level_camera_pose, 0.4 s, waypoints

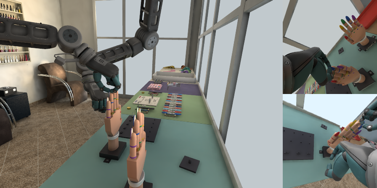R -184 294 700, -5 100 6, 68 8 -73, 6, tips 18 32 106, 18 62 108, 7 43 75, -10 40 66. L -106 168 585, 15 94 31, -97 7 24, 0, tips 17 -39 106, 19 -51 108, 6 -45 63, -10 -43 56. Camera 425, 1 28 96, 100 -2 0
R454574425495600506568508427006t500500500i500500500m500500500r500500500 L473542396515594531403507524000t500500500i500500500m500500500r500500500

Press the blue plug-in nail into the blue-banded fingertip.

R454573425495600506568508427006i500499500 L473544396t500493497i501507496m500501500
